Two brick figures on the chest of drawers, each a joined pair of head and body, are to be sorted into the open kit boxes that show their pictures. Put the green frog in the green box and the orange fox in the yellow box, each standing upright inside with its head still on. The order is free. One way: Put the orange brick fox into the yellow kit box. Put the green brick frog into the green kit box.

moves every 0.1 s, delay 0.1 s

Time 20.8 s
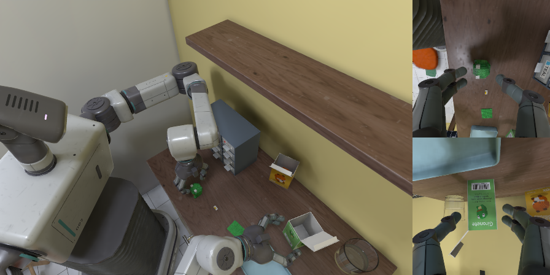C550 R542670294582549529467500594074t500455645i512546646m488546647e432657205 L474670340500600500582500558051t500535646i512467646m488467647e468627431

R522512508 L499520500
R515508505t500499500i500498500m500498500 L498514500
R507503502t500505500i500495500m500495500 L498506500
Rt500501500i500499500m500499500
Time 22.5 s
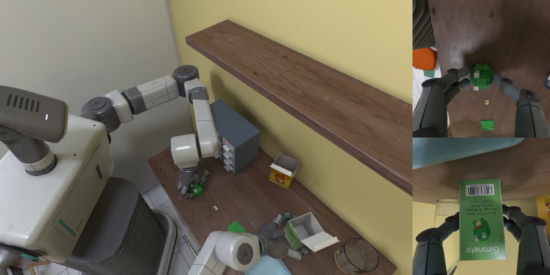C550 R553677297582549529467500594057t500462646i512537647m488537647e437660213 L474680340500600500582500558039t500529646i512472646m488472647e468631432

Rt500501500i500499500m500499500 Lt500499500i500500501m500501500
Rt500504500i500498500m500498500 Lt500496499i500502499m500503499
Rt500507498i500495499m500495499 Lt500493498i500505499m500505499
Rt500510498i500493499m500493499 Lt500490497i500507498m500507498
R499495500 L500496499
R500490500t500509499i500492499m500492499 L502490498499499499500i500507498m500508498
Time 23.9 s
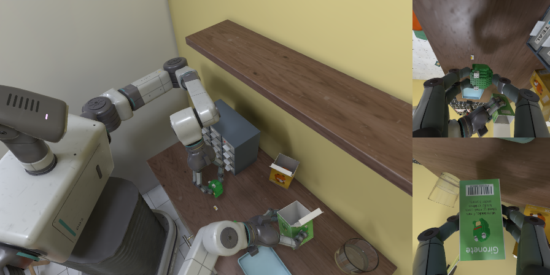C550 R546668301587544523457543580053t500465645i512535647m488534647e439651210 L494663334531587462578499563035t500527645i512474646m488474647e457629445

R482487506479491488500 L535473490480498484500e487503512
R482487507480492487500 L536475489479497483500e488504511
R483489507481492487500 L533478489480497483500
R485490506482492487500 L526484490482498485500
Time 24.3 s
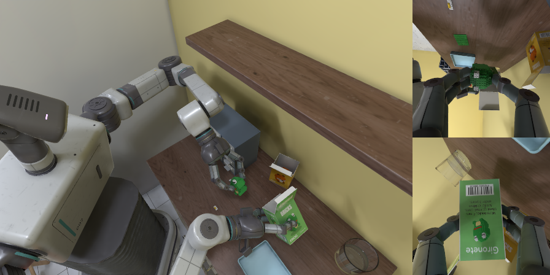C550 R539662304592534522460572556053t500465645i512535647m488534647e438647207 L511651330552562441575499566035t500527645i512474646m488474647e451630451

R488492504484493487500 L519492490487499489500
R491494502487494489500 L513500489493499494500
R494496501491496492500 L508503490497499497500
R497497500496498496500
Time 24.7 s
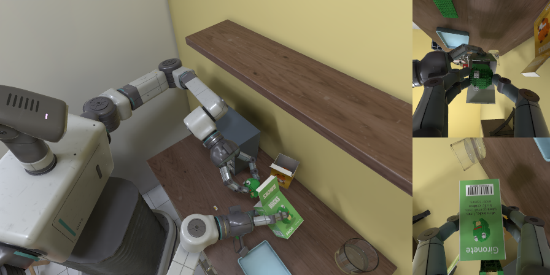C550 R534660305594522525470589535053t500465645i512535647m488534647e437646205 L519649325560545434574499567035t500527645i512474646m488474647e450633452

R498498500499499499500
L498498500
hold
hold
hold
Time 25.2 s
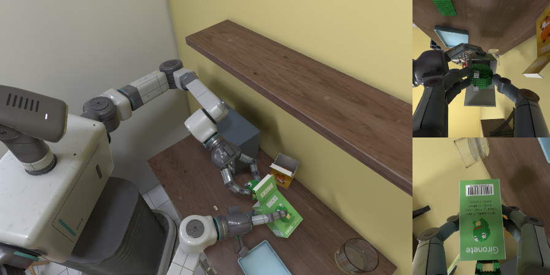C550 R534659305594521526471590532053t500465645i512535647m488534647e437645205 L519649325561544434574499567035t500527645i512474646m488474647e451634451

R500499499 L499498499
hold
R499498499
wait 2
L504501494500501501500
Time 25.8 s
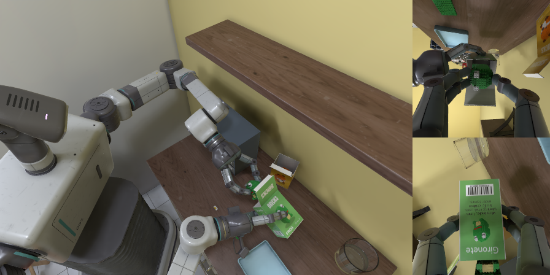C550 R534660305594521526471590532053t500465645i512535647m488534647e437646205 L520649325561544434574499567035t500527645i512474646m488474647e451634451

L509503489500503502500
L510505487
L509506489
L506504491
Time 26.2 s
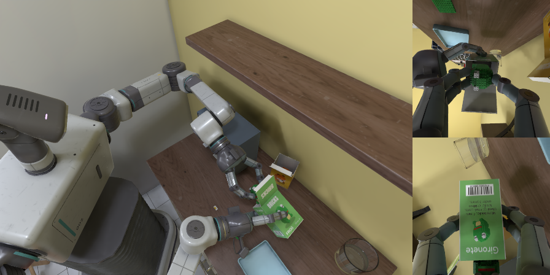C550 R534660305594521526471590532053t500465645i512535647m488534647e437646205 L523651321558545432576500565035t500527645i512474646m488474647e455635447

L504502493
hold
hold
hold
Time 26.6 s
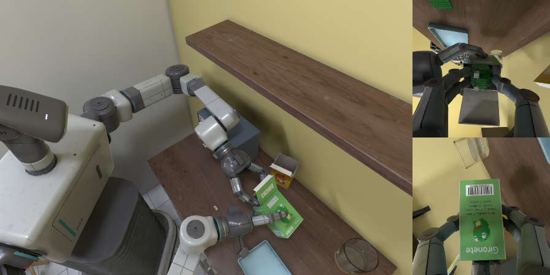C550 R534659305594521526471590532053t500465645i512535647m488534647e437645205 L525653318558545432576500565035t500527645i512474646m488474647e457637445

L499499499
L499499499t500493499i500505499m500506499
Lt500498500i500502500m500502500
Lt500501500i500499500m500499500
Lt500501500
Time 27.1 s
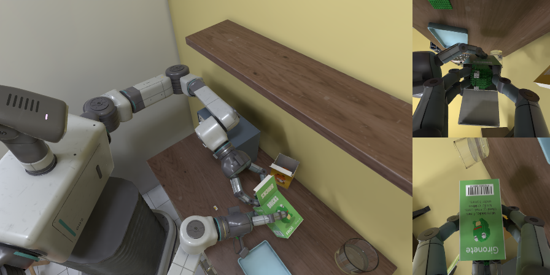C550 R534660305594521526471590532053t500465645i512535647m488534647e437645205 L526653318558545432576500565036t500527646i512474646m488474647e457637445

Lt500502500i500498500m500498500
Lt500502500i500497500m500497500
Lt500506500i500494500m500494500
hold
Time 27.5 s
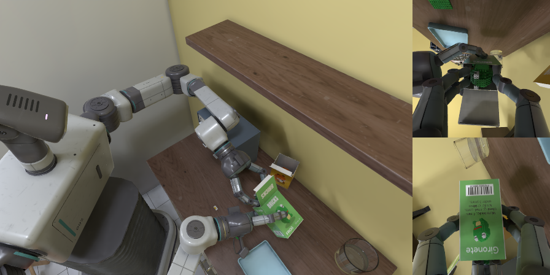C550 R534660305594521526471590532053t500465645i512535647m488535647e437646205 L526653318558545432576500565040t500529646i512472647m488472647e457637445

hold
hold
hold
hold
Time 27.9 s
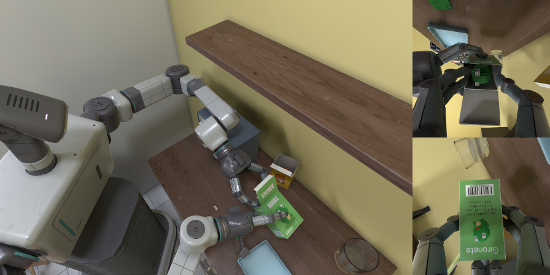C550 R534660305594521526471590532053t500465645i512535647m488535647e437646205 L526653318558545432576500565050t500534646i512467647m488467647e457637445

R501501499503500502500 L497497502
R503505497506500505500 L496495503
R505508496507500506500 L499493501
R507510496508500506500 L504492497e506496494
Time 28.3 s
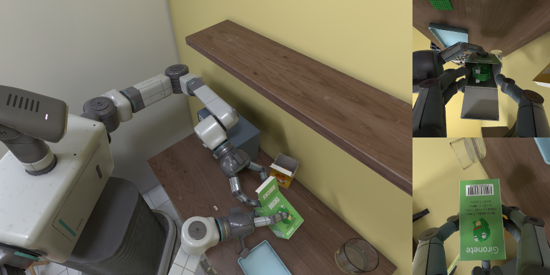C550 R535660305594522527469588535053t500465645i512535647m488535647e436646205 L525652319558545432576500565050t500534646i512467647m488467647e456637445

R508511495508500506500 L508493494
R507510496508500506500 L510493493
R505508496507500506500 L509494493
R503506498506500505500 L507494495
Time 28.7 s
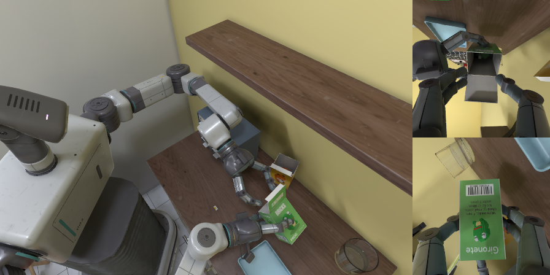C550 R538665303591528529461581545053t500465646i512535647m488534647e436648204 L528650318558545432576501565050t500535646i512467647m488467647e459635443

R501502499504500503500e501497501 L503495497
hold
hold
hold
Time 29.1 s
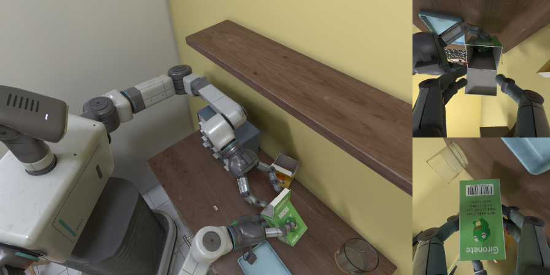C550 R540668303590531532456574550053t500465646i512535647m488534647e435648204 L531648316558545432576500565050t500535646i512467647m488467647e460635441

hold
hold
R502499498505503505500 L495497500
R505500497512507510500 L491495501
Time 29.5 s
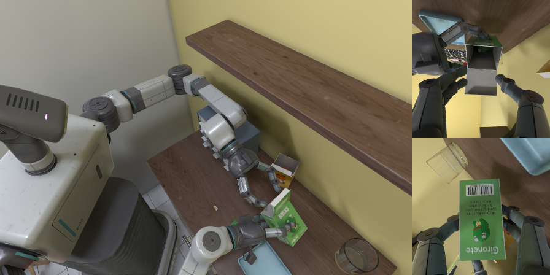C550 R540668303589532531456574551053t500465646i512535647m488534647e435648204 L530648316558545432576500565050t500535646i512467647m488467647e460635441

R509501496517510513500 L489493502
R512503495520511514500 L487492502
R515504493522512514500 L485491502
R517505492524513514500 L483490502
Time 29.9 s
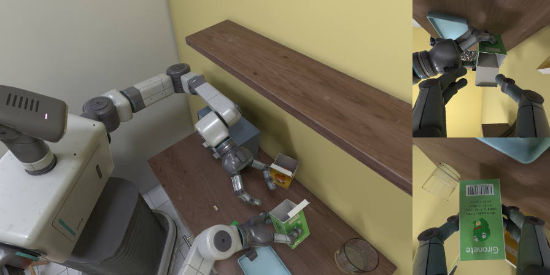C550 R545670301586542528452548574053t500465646i512535647m488534647e437649207 L526646317558545432576500565050t500535646i512467647m488467647e459634443

R515505492524512513500 L483491502
R513505494522511511500 L484491502
R509506495518509508500 L486492502
R506507496514507505500 L488493502
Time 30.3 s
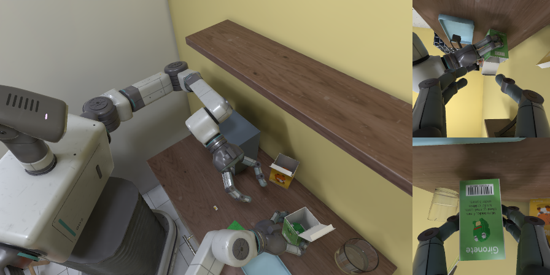C550 R551673299583548529460515590053t500465646i512535647m488534647e438653210 L520643318558545432576500565050t500535646i512467647m488467647e457633445

R503507498508504503500 L490494501
R501506499 L492495500
R499503499 L495497500
L497498500
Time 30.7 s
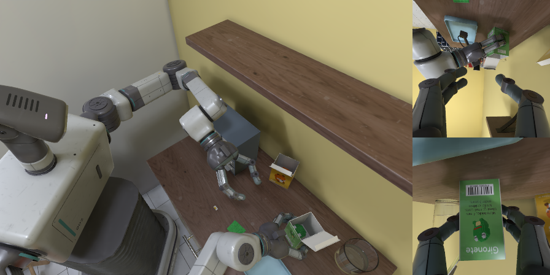C550 R553677298582549530465501594053t500465646i512535647m488534647e438657212 L516641319558545432576500565050t500535646i512467647m488467647e456632446

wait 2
Rt500507499i500495499m500495499
Rt500502500i500498500m500498500
Rt500499500i500501500m500501500
Rt500499500i500501500m500501500
Rt500498500i500502500m500502500
Rt500498500i500502500m500502500
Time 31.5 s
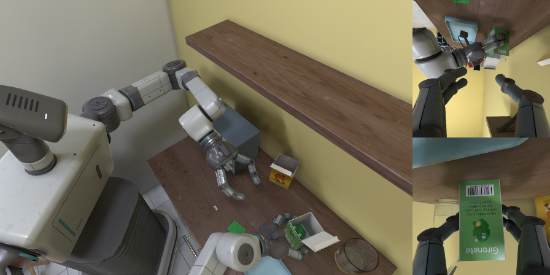C550 R553677298582549530465501594056t500463646i512536647m488536647e438657212 L516641319558545432576500565050t500535646i512467647m488467647e456632447

R499498500t500494500i500506500m500506500
Rt500494500i500506500m500506500
hold
Ri500502500
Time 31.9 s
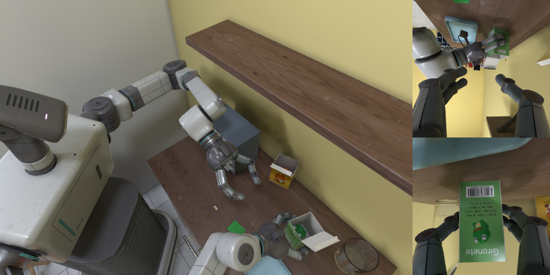C550 R553677298582549530465501594065t500458646i512541647m488540647e438657212 L516641319558545432576500565050t500535646i512467647m488467647e456632447

R498497499
R491494497
R482489494
R473483491
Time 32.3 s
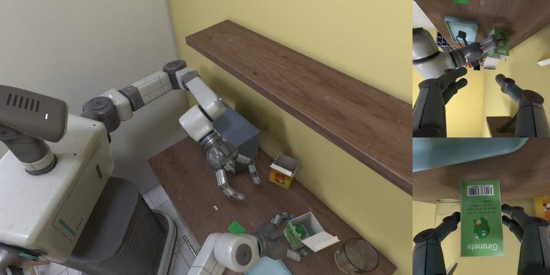C550 R551676297582549530466501594069t500456646i512542647m488542647e437657211 L516641319558545432576501565050t500535646i512467647m488467647e456632447

R467479488
R465476488e484489477
R466473489e484487479 Le502497498
R474475492e489488485
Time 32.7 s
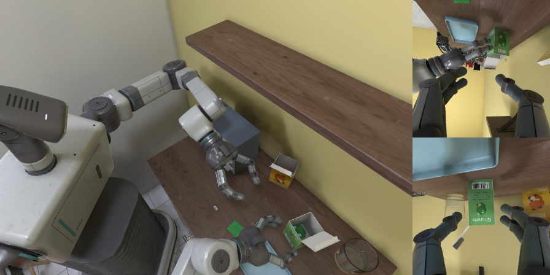C550 R537667292582549530466501594069t500456646i512542647m488542647e430654202 L516641319558545432576500565050t500535646i512467647m488467647e456632447

R483480495
R491489497
hold
hold
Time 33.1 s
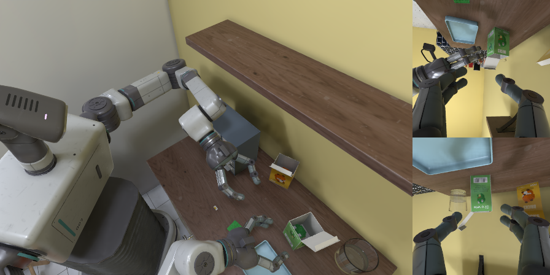C550 R531660290582549530466501594069t500456646i512542647m488542647e427650197 L516641319558545432576500565050t500535646i512467647m488467647e456631447

hold
hold
hold
R499498501
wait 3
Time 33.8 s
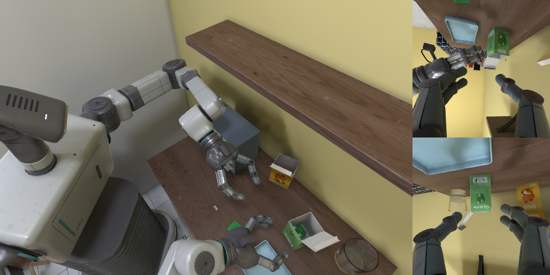C550 R531660290582549530465501594069t500456646i512542647m488542647e427650197 L516641319558545432576500565050t500535646i512467647m488467647e456631447

hold
hold
hold
hold
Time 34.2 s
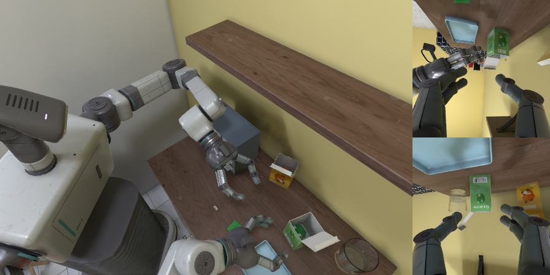C550 R531660290582549530465501594069t500456646i512542647m488542647e427650197 L516641319558545432576500565050t500535646i512467647m488467647e456631447

hold
hold
hold
hold
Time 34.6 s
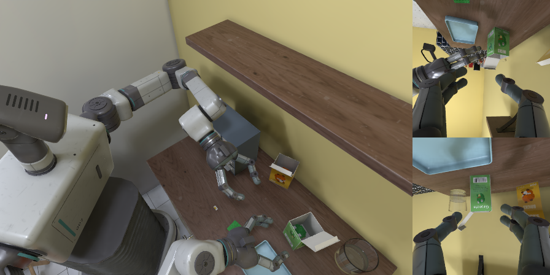C550 R531660290582549530465501594069t500456646i512542647m488542647e427650197 L516641319558545432576500565050t500535646i512467647m488467647e456631447

done
